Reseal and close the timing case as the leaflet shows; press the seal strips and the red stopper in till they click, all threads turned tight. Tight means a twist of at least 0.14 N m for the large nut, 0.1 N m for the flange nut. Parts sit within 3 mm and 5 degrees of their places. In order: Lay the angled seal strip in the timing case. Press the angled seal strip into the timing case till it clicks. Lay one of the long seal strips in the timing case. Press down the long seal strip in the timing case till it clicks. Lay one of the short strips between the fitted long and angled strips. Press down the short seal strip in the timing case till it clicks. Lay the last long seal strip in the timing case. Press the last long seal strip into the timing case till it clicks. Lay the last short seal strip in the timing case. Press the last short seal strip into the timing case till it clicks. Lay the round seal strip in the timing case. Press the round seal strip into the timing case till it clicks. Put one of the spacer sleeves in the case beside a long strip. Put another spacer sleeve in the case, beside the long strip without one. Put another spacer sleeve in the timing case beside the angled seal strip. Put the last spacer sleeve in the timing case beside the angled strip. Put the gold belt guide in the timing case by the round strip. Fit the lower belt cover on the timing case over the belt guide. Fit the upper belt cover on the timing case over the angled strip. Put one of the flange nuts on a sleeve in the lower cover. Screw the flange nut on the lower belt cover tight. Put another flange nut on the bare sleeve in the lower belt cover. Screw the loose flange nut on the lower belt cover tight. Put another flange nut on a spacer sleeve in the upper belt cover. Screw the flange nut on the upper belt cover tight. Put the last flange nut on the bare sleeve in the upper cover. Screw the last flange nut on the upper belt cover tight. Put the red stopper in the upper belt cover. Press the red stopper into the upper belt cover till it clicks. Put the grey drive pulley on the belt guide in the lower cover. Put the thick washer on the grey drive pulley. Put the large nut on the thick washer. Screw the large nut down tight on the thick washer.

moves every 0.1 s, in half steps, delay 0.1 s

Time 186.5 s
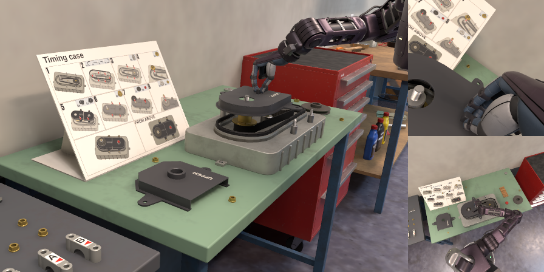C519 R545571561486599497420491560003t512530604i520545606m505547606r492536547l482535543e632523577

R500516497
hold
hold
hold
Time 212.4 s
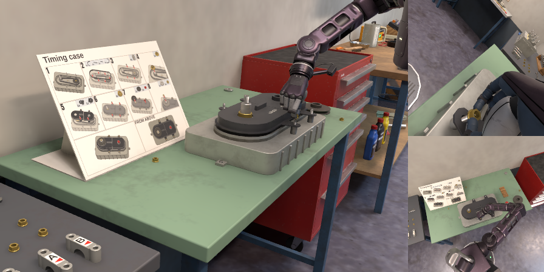C519 R570587548498600500459499409006t515526590i515550592m505538553r492535547l482535543e628502582

R500514497
R500512497
R500512497
R500510497
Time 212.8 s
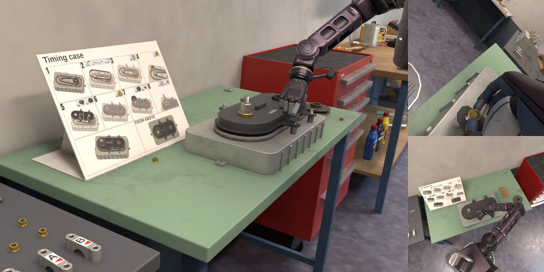C519 R570589548498600500459499409006t515526590i515550592m505538553r492535547l482535543e626503582

hold
R501498498t501506498r499501499
hold
hold
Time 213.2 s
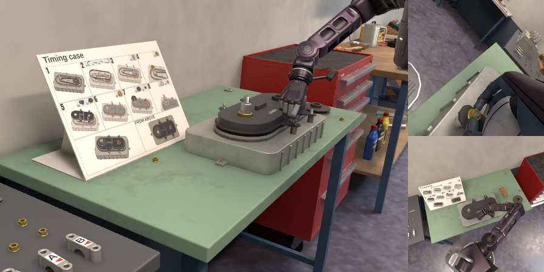C519 R570590548498600500459499409006t514526590i515550592m505538553r492536547l482535543e626503582

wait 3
Rt501504499i501495498
R500500500t500501500i500499500
Rt500498500i500502500
hold
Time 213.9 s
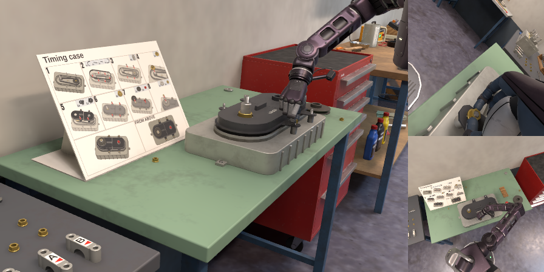C519 R570590548498600500459499409006t515526590i515551592m505538553r491536547l482535542e626503582

hold
Rt500501500
R494498498t500501500
R476496504500498497500
R468496504501498496500i499501500m500500501r500499501l500500501
